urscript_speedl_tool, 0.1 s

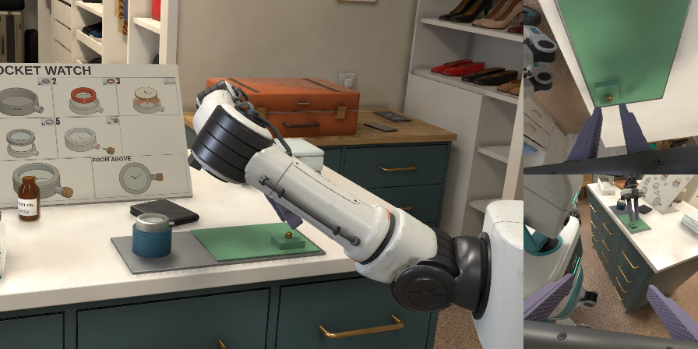R 667 237 1142, -75 66 7, 12 3 99, 128. L 83 462 1323, 53 82 23, -40 0 92, 30. Base. Camera 527, 2 28 96, 100 -7 0

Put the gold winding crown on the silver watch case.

speedl(in_tool([0.000, 0.000, 0.000, 0.00, 0.00, 0.00]), a=5) # right
rq_move(0) # right
speedl(in_tool([0.042, -0.004, 0.057, 0.00, 0.00, 0.00]), a=5) # left
rq_move(196) # left
set_base([0.000, 0.000, 0.00])
